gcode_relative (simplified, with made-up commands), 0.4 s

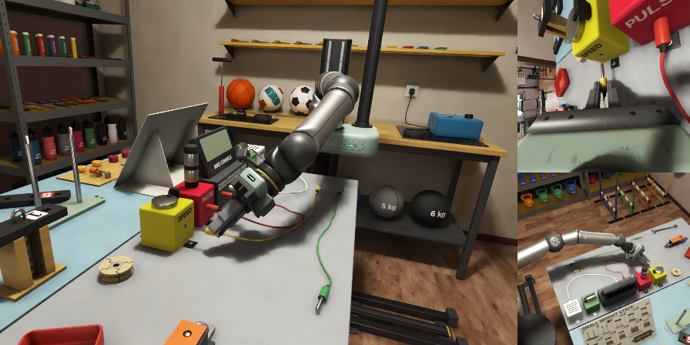R 889 -104 47, 58 -53 -61, -72 1 -70, 12. Base. Camera 1398 118 347, -91 -26 -32, -29 95 5

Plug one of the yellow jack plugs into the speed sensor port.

G91 G1 X-0.4 Y-7.8 Z-0.2 A0.5 B-0.2 C0.4 S0.0
